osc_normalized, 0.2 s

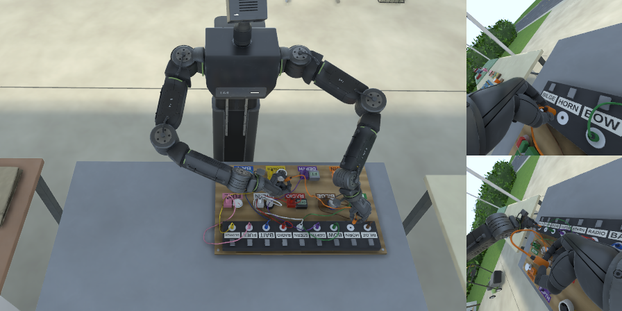R 453 163 231, -65 75 -11, 66 49 -57, 3, tips 14 28 90, 15 48 92, 5 38 53, -8 36 47, -18 35 43. L 555 421 103, 2 -4 -100, -53 -84 2, 2, tips 12 -28 105, 13 -48 106, 6 -38 53, -9 -36 47, -18 -35 43. Base. Camera 1261 -97 1436, -61 4 -79, 4 100 3

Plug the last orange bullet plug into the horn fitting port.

[-0.004, 0.024, 0.008, 0.013, 0.018, -0.003, 1.00, 0.000, 0.000, 0.000, 0.000, 0.000, 0.000, 0.000, 0.000, 0.000, 0.000, 0.000, 0.000, 0.000, 0.000, 0.000, 0.000, 0.000, 0.000, 0.000, 0.003, 0.006, 1.00, -0.001, 0.030, 0.011, -0.006, -0.032, 0.015, 0.000, 0.002, 0.007, 0.000, 0.000, 0.000, 0.000, 0.000, 0.000, 0.000, 0.000, 0.000]
